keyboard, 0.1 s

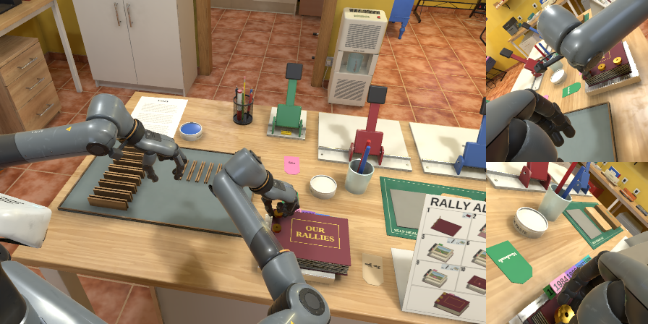R 118 776 691, -1 100 0, 98 1 18, 20, tips 16 28 124, 25 65 125, 6 65 125, -13 40 59. L -180 645 689, 0 100 1, -94 0 -33, 37, tips 16 -20 123, 26 -74 125, 6 -73 124, -13 -40 66. Base. Camera 870, 2 65 76, 100 -3 0

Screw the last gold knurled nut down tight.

R> z5 thumb 0 -1 0 index 0 2 0 middle 0 3 -1
